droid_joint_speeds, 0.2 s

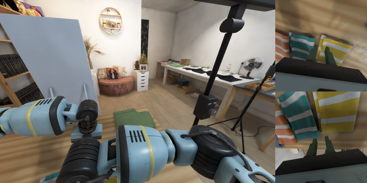R joints 110 -11 -87 99 -96 81 83, 290 186 396, -11 24 -97, 43 -87 -26, 27. L joints 124 49 -100 111 -90 96 87, 460 268 394, -8 20 -98, 42 -88 -22, 26. Torso joints 384. Base. Head 6 26. Camera 214 9 818, 90 9 -44, 10 -100 0

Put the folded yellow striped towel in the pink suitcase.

[0.00, 0.02, 0.00, 0.01, 0.00, 0.00, 0.00, 0.76, 0.00, -0.02, 0.01, -0.03, 0.02, 0.01, -0.01, 0.76, 0.000, 0.000, 0.000, 0.00, 0.00, 0.00]
